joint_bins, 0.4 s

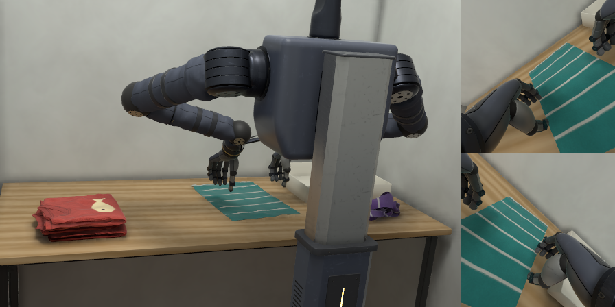R joints 51 45 -83 115 22 -65 72, 484 -124 83, 1 4 -100, 99 17 1, 45, tips 15 17 125, 21 77 125, 4 76 125, -13 77 122, -28 79 109. L joints 69 31 -107 116 22 -80 106, 458 69 84, 2 -4 -100, -100 -8 -2, 45, tips 15 -17 124, 21 -76 125, 4 -76 125, -12 -77 122, -27 -79 109. Torso joints 761. Base. Camera -1134 630 610, 91 -32 -24, -32 -95 7

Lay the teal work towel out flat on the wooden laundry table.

117 120 125 110 114 141 132 120 128 128 128 128 128 128 128 128 128 128 128 128 128 128 128 119 124 120 110 117 143 133 118 128 128 128 128 128 128 128 128 128 128 128 128 128 128 128 128 128 128 128
